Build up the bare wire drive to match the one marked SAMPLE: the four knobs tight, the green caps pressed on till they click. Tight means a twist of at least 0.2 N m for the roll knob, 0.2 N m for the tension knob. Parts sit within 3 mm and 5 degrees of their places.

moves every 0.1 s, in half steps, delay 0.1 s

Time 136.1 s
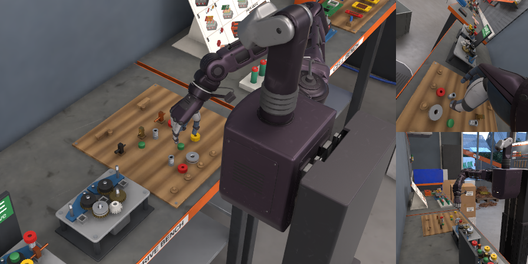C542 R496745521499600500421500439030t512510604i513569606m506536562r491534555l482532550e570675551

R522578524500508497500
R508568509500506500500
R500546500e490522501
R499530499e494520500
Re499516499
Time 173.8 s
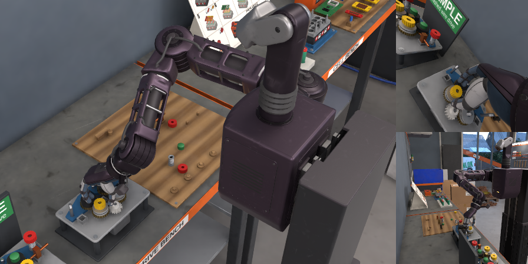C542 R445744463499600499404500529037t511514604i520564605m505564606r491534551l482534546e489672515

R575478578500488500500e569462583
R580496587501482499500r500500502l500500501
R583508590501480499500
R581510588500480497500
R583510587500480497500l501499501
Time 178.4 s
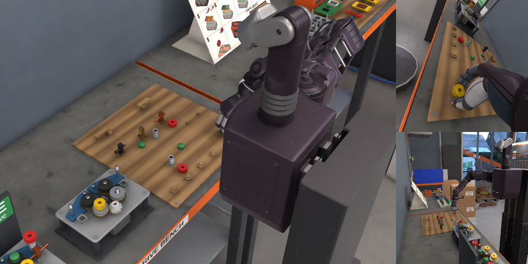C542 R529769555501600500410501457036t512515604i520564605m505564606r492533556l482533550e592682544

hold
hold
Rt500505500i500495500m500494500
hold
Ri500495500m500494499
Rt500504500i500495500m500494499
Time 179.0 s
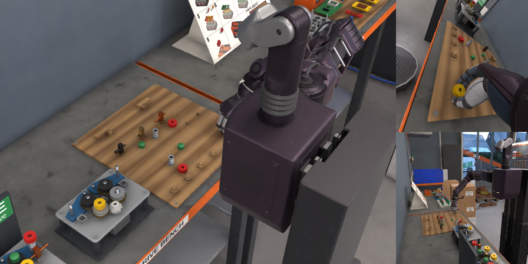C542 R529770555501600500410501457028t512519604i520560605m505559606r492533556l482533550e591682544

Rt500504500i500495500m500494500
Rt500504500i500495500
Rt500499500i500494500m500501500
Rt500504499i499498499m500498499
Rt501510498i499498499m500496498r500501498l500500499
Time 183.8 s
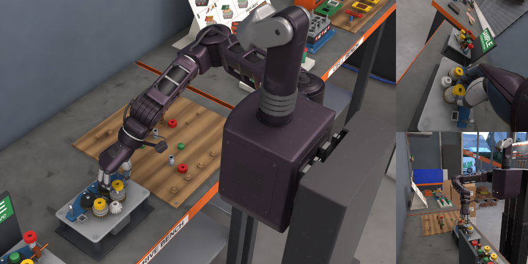C542 R454744474501600500417501445020t512521604i521554605m505554605r491536547l482535543e513686539

R499512499
R500514497
R500498497
hold
hold
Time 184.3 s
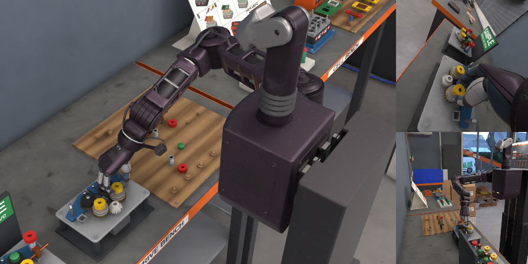C542 R453746474501600500417501445020t512522604i521555605m505555606r491536547l482535543e513687539

Ri498493498m500492497
hold
hold
R500502497
R500508497
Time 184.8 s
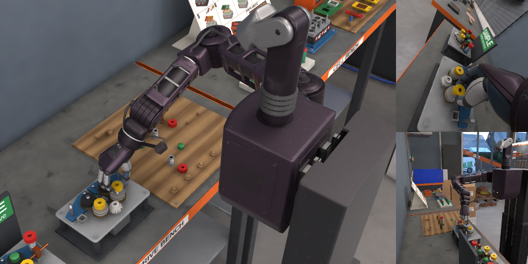C542 R454745474501600500417500445020t512522604i520555605m505554606r491536547l482535543e513687539

R503510497
hold
hold
hold
R506498500t501508498i499496499m500495498
R510496502t500502500i500499500m500499500
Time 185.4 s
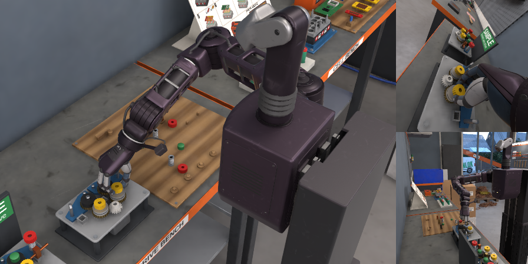C542 R453746474500600500417500445020t512522604i520555605m505555606r491536547l482535543e513688539

R513494505t500498500i500501500m500501500
R514496509t500495500i500502499m500502499
R506498527t500493500i500504499m500505499r500500501l500500501
R498498545i499502499m500503498l500500502
R505498550m500501498r500499505l501498503
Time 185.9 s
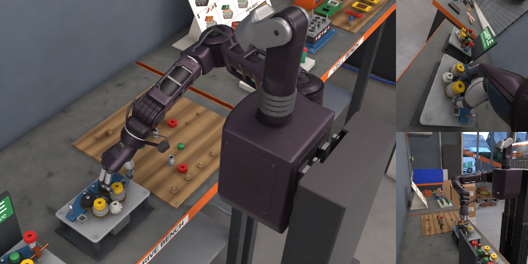C542 R455746477501600500417500444035t512517604i521567606m505563606r491536548l482535543e515687541

R521500535i498493499m500500499r500499503l501498504
R540500502t501500500i499491499l500499502
R548498472i500493499r500500502l500500501
R542498445i501494500l500500501
R527500435m500500501l501499502
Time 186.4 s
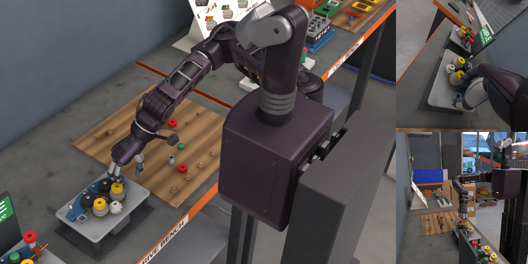C542 R461746481500600500416500445032t513516604i518559604m504562604r491535552l482533547e522687544

R502504441i501502501r500500502
R480506464m501508503
R460504498i501502500m501507502l500500501e475486488
R455500525m501505501r500500501e489478497
R460498548i500501500l500501501
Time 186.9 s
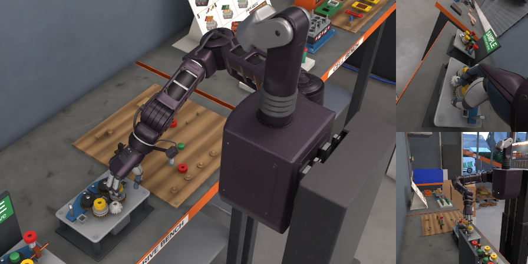C542 R459746472501600500417501444035t513516604i520562605m507565606r491534554l482532549e515689540

R475500558m499498500r500499501
R496502552m499496499
R521502535i498492499m499496499
R541500503i499490499
R548498472i500492499
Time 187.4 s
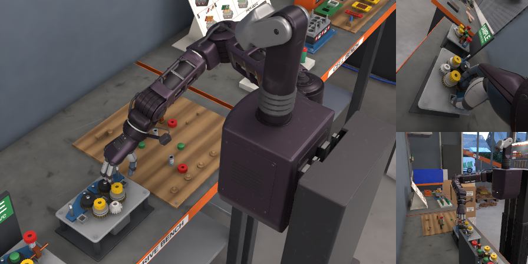C542 R457746483501600500417500445036t513516604i519565605m505564605r491534556l482533550e519686543

R542498445i501494500
R525500436
R505504441i501502501m501504501
R480506461i501503500m501509502
R461504496i501503500m501509503
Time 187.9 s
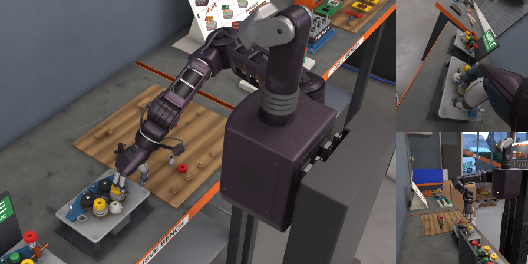C542 R463746473500600500416500445030t513516604i520560605m505558604r491534556l482533550e518689542

R454502526i500502500m501506502
R461500549m500504501e505472509
R475500558m499499500e515474513
R498500551m499497500
R521500535i498492499m499496499
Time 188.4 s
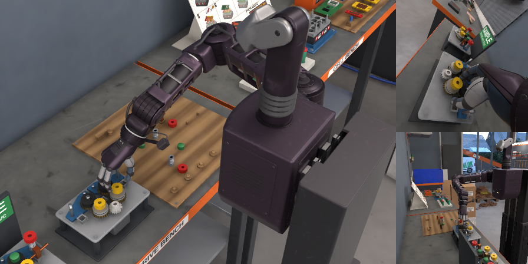C542 R454746480501600500417500445039t513516604i521569606m506567606r491534556l482533550e516686541

R541500500i499491499
R549500471i500493499
R545500445i501495500m500499500
R527500435
R504504439i501503501
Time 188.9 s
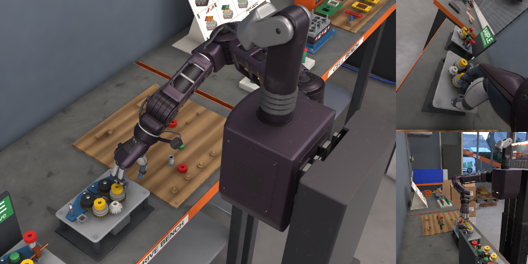C542 R463746478500600500416500446029t513516604i519559605m504556603r491534556l482533550e521688544

R480506461i501503500m501509502
R461504496m501509502
R454502526i500502500m501506501
R460500551
R475500561m499498500
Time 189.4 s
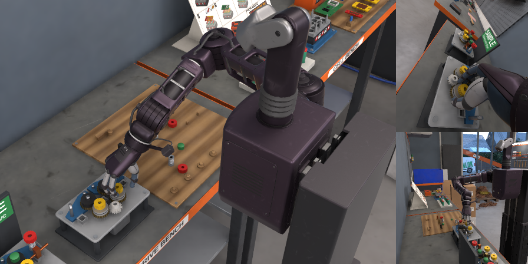C542 R456747475501600500417501444037t513516604i520563605m507568606r491534556l482533550e515689540

R499500552m499497500e529482520
R523502533i498492499m499496499e530488518
R540500499i499492499
R547498468i500495500
R540500444m500499500
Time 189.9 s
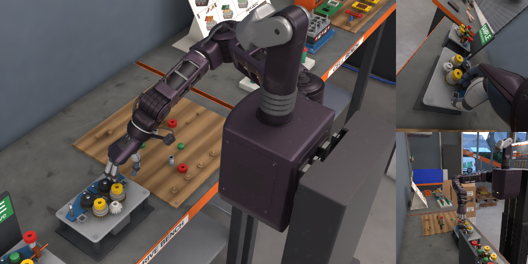C542 R459747483500600500416500445033t513516604i518560604m505563605r491534556l482533550e521686544

R527500435
R504504439i501503500
R479506460m501510503
R461504496i500502500m501510503
R455500528m501505501
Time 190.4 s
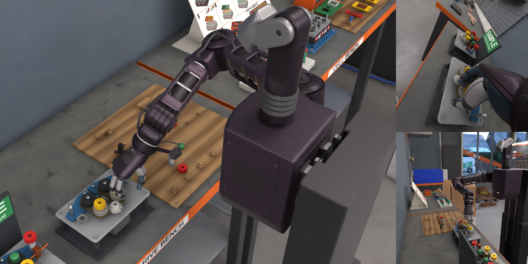C542 R461747471501600500417501445033t513516604i520562605m505562605r491534556l482533550e516690541

R463500551
R475500561m499497499
R498500554m499496500
R521502535i498492499m499497499e530488518
R540500499i499492499
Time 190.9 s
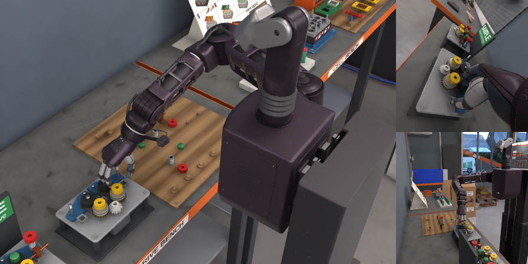C542 R455747483501600500417501445037t513516604i520566605m506565606r491534556l482533550e518687542

R547498468i500496500
R539500442
R527502432i502504501
R504504436m501505502
R480506458i500502500m501509504
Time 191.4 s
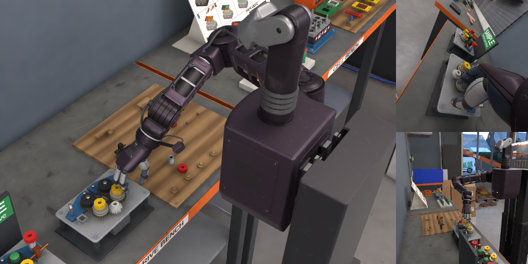C542 R464746475500600500416500445030t513516604i520561605m504556602r491534556l482533550e520689543

R459504497m501508503
R455500531i500501500m501502501
R464500555
R476500566m499496499
R498500557m499494498e530480521
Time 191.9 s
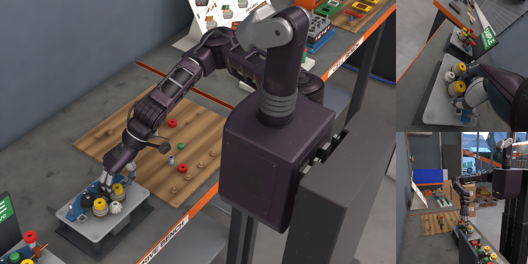C542 R455747477501600500417500444039t513516604i522569606m506566606r491534556l482533550e516688541

R520500536i498491499m499497499e532488520
R540500499i499492499e521498511
R545498464i500498500e507510502
R539500436m500501500e489520491
R525500427i501505501e474528481
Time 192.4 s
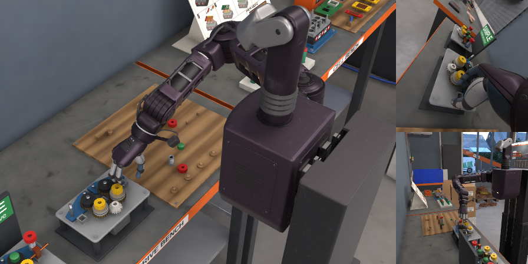C542 R461747481500600500416500445031t513516604i519558605m504561605r491534556l482533550e521687544

R504504434m502506502e464522476
R478506458501496499500m501510503
R454506494501482499500m501506501
R444504519500466497500m500501500
R460500521499446499500m500499500
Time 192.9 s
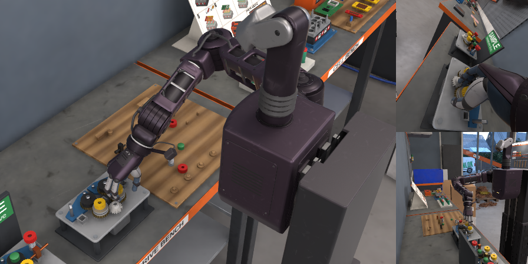C542 R458748472501600501421501439035t513516604i520563605m505565605r491534556l482533550e514689540

R480498508499432501500m500498500
R494498500500444503500
R499498496
R502498496500492500500
hold
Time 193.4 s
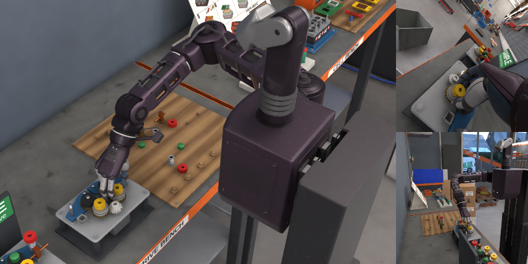C542 R454748474501600501449501414034t513516604i520563605m505563605r491534556l482533550e510683538

hold
Rt500504500i500495500m500495500
hold
Rt500504500i500495500m500495500
Rt500504500i500495500m500495500
Ri500495500m500495500
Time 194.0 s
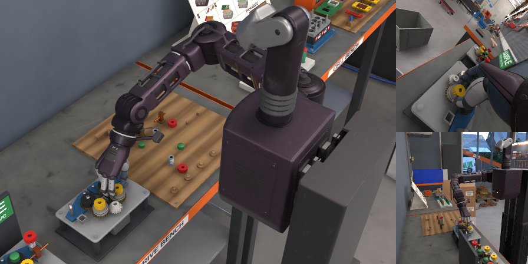C542 R454748474501600500449501414026t513519604i520558605m505558605r491534556l482533550e510683538

Rt500504500i500495500m500499500
Rt500509498i499495499m500495498r500500499
Rt502522493i498490496m499489495r500500498l500500498
Rt504533485i498484493m499483492r500500497l501500498
Ri498484493l501500498
R500500497500508500500t504533485i498482494m500482492r500500498l501500498
